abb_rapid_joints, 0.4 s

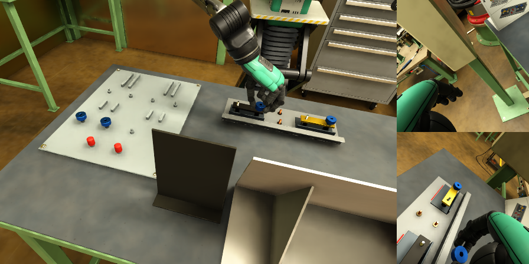R joints 77 45 -81 81 107 -59 -53, 538 -136 79, 0 0 -100, 18 98 0, 18, tips 15 31 124, 24 64 125, 7 63 125, -10 43 56, -22 42 51. L joints -4 45 51 123 63 -102 -4, 352 481 230, 0 0 -100, -100 0 0, 96, tips 15 12 123, 21 -106 124, 4 -106 125, -13 -107 122, -28 -104 102. Torso joints 284. Base. Camera 1056 -263 457, -72 -3 -69, -10 99 6
T_ROB_R: MoveAbsJ [76.7,45.1,-80.7,81.2,106.8,-59.3,-53.2], vmax, fine, tool0;
T_ROB_R: g_MoveTo 18.1;
T_ROB_R: Set_thumb [15.4,30.6,124.0];
T_ROB_R: Set_index [24.2,64.3,125.3];
T_ROB_R: Set_middle [6.5,63.1,125.5];
T_ROB_R: Set_ring [-9.8,42.7,55.7];
T_ROB_R: Set_little [-21.8,42.1,51.0];
T_ROB_L: MoveAbsJ [-3.9,45.5,50.8,122.6,62.8,-101.9,-4.3], vmax, fine, tool0;
T_ROB_L: g_MoveTo 96.0;
T_ROB_L: Set_thumb [15.0,12.0,123.1];
T_ROB_L: Set_index [21.1,-105.6,124.2];
T_ROB_L: Set_middle [4.0,-106.2,125.3];
T_ROB_L: Set_ring [-12.6,-106.9,121.5];
T_ROB_L: Set_little [-28.1,-104.4,102.2];
Set_torso [284.4];
Set_base [0.0,0.0,0.0];

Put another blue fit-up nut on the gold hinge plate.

T_ROB_R: MoveAbsJ [77.2,31.4,-80.5,74.9,108.2,-66.6,-63.2], vmax, fine, tool0;
T_ROB_R: g_MoveTo 3.1;
T_ROB_R: Set_thumb [16.3,40.4,121.2];
T_ROB_R: Set_index [23.1,60.1,124.1];
T_ROB_R: Set_middle [6.4,58.2,123.5];
T_ROB_R: Set_ring [-10.2,42.2,56.1];
T_ROB_R: Set_little [-21.0,41.2,51.8];
T_ROB_L: MoveAbsJ [-3.8,45.5,50.9,122.5,62.9,-102.0,-4.3], vmax, fine, tool0;
Set_torso [283.6];
